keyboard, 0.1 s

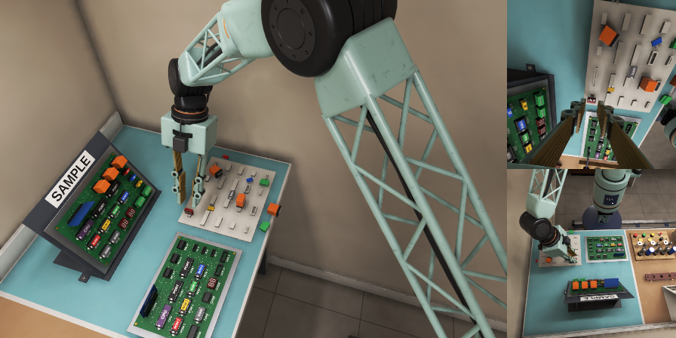R -186 828 585, -11 94 -34, 95 0 -31, 30. Camera 907, -1 77 64, 100 1 0

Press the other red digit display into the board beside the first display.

> a1 f1 s3 i6 l2
